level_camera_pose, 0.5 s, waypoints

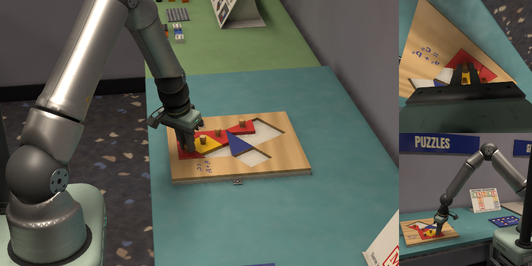R -62 883 1532, 15 97 18, -78 0 63, 16. Base. Camera 913, -2 48 88, 100 3 0
R485721633515597518422500563016 B500500500

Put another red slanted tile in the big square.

R484721633515597518422500563046
